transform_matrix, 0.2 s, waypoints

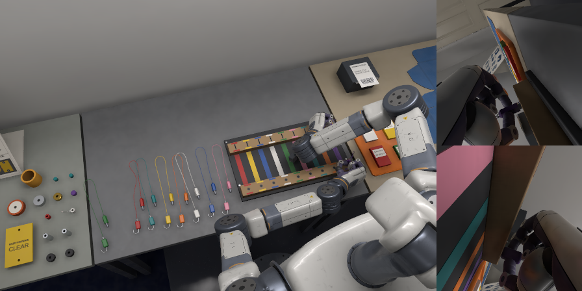R 489 -372 846, -15 -91 -39, 99 -17 2, 2, tips 16 35 105, 18 59 108, 6 45 62, -10 43 56, -22 42 51. L 339 -338 853, 82 -47 -33, 50 86 3, 0, tips 15 -36 106, 18 -58 109, 6 -45 63, -10 -43 57, -22 -41 52. Base. Camera 87 291 1936, 41 -19 -89, -41 -91 0
right matrix: 0.082 0.985 -0.151 0.489 0.382 -0.170 -0.908 -0.372 -0.920 0.017 -0.391 0.846; gripper: 0.002; thumb: 0.016 0.035 0.105; index: 0.018 0.059 0.108; middle: 0.006 0.045 0.062; ring: -0.010 0.043 0.056; little: -0.022 0.042 0.051
left matrix: -0.273 0.504 0.819 0.339 0.196 0.863 -0.466 -0.338 -0.942 0.033 -0.334 0.853; gripper: 0.000; thumb: 0.015 -0.036 0.106; index: 0.018 -0.058 0.109; middle: 0.006 -0.045 0.063; ring: -0.010 -0.043 0.057; little: -0.022 -0.041 0.052
base: 0.000 0.000 0.000

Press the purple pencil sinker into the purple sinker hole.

right matrix: 0.066 0.986 -0.154 0.488 0.387 -0.167 -0.907 -0.374 -0.920 0.000 -0.392 0.834; gripper: 0.000; thumb: 0.022 0.059 0.089; index: 0.024 0.035 0.091; ring: -0.011 0.043 0.055; little: -0.022 0.042 0.052
left matrix: -0.282 0.502 0.817 0.340 0.202 0.864 -0.461 -0.338 -0.938 0.035 -0.345 0.840; thumb: 0.021 -0.062 0.087; index: 0.025 -0.032 0.088; ring: -0.011 -0.043 0.057
